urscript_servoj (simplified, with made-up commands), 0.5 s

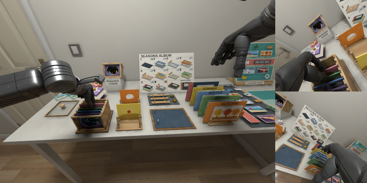R joints 137 46 -81 88 -91 98 -138, 530 -242 306, 0 0 -100, 100 0 0, 96, tips 15 -12 123, 21 106 124, 4 106 125, -13 107 122, -28 104 102. L joints 132 60 -103 117 71 -85 73, 520 283 123, 6 4 -100, -95 -30 -7, 4, tips 14 -35 125, 23 -51 126, 6 -56 125, -10 -43 56, -22 -42 51. Torso joints 166. Base. Camera 184 11 416, 84 11 -54, 11 -99 -2
right: servoj([2.3826, 0.7968, -1.4221, 1.5348, -1.5908, 1.7033, -2.4059])
right: rq_move(0)
right: set_thumb([0.015, -0.012, 0.123])
right: set_index([0.021, 0.106, 0.124])
right: set_middle([0.004, 0.106, 0.125])
right: set_ring([-0.013, 0.107, 0.122])
right: set_little([-0.028, 0.104, 0.102])
left: servoj([2.2997, 1.0496, -1.7913, 2.0423, 1.2329, -1.4807, 1.2774])
left: rq_move(245)
left: set_thumb([0.014, -0.035, 0.125])
left: set_index([0.023, -0.051, 0.126])
left: set_middle([0.006, -0.056, 0.125])
left: set_ring([-0.010, -0.043, 0.056])
left: set_little([-0.022, -0.042, 0.051])
set_torso([0.166])
set_base([0.000, 0.000, 0.0000])

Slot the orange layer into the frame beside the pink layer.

right: servoj([2.3837, 0.7958, -1.4218, 1.5330, -1.5907, 1.7039, -2.4067])
left: servoj([2.2706, 0.7663, -1.7608, 1.6933, 1.3744, -1.4429, 1.1552])
left: rq_move(216)
left: set_thumb([0.015, -0.031, 0.125])
left: set_index([0.024, -0.062, 0.125])
left: set_middle([0.006, -0.061, 0.125])
left: set_ring([-0.010, -0.041, 0.063])
left: set_little([-0.022, -0.039, 0.056])
set_base([0.000, 0.000, -0.0001])
